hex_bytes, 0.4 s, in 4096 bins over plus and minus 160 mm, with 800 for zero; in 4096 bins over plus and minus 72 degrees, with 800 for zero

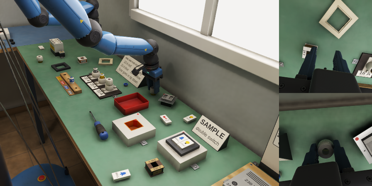R 97 603 1084, 15 98 12, 64 0 -77, 34. L -247 513 1442, 0 100 0, 53 0 -85, 38. Base. Camera 635, 2 50 86, 100 -4 0

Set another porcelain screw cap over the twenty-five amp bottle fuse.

8507994FB800800800FFF800800800800800800996800800800
